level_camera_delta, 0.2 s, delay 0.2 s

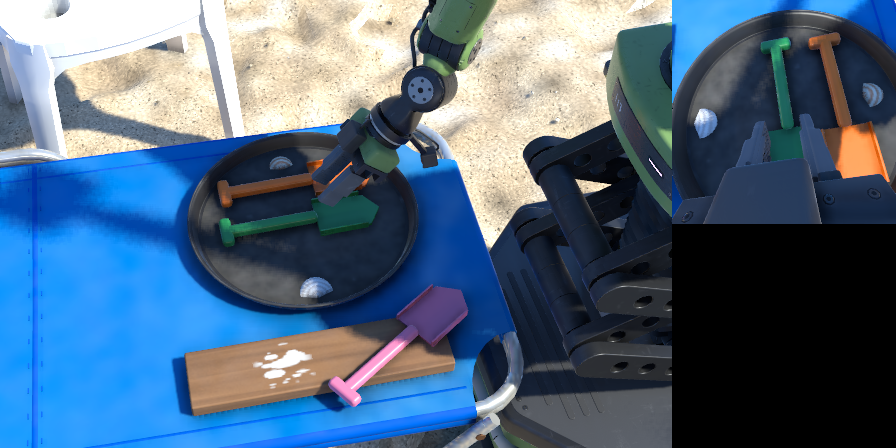R -16 1169 1063, -64 75 -15, -23 0 97, 34. Camera 1544, 0 76 65, 100 0 0

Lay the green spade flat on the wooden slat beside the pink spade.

R478546495499500499500
